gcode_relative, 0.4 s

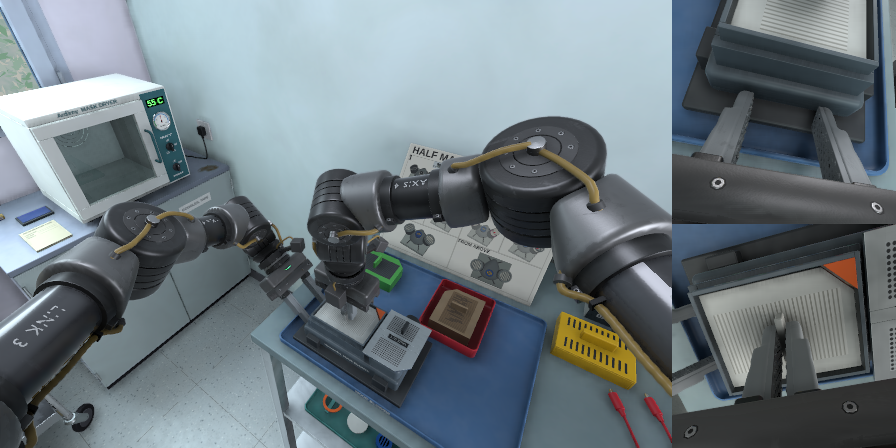R 551 11 944, 12 -6 -99, -51 -86 -1, 6. L 597 88 889, -39 -66 -64, -86 51 0, 49. Base. Camera 130 6 1480, 79 6 -60, 7 -100 0

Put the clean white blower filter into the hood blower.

T1 G91 G1 X0.4 Y0.1 Z1.5 A0.1 B0.3 C0.3 S0.0
